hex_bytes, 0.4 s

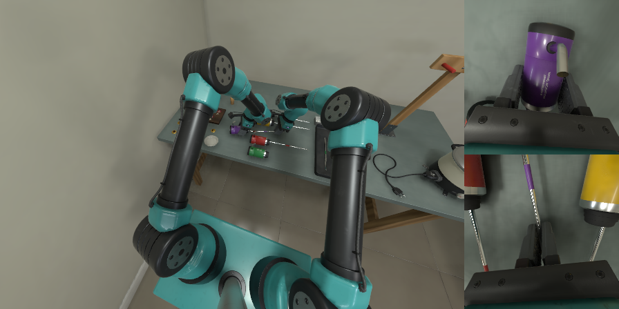R 263 664 619, -30 95 0, 3 1 100, 6. L 54 663 633, -35 94 1, 4 0 100, 49. Camera 1490, 0 82 57, 100 0 0

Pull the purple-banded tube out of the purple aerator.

7AA8037E6800800800FFF800800800800800800A08
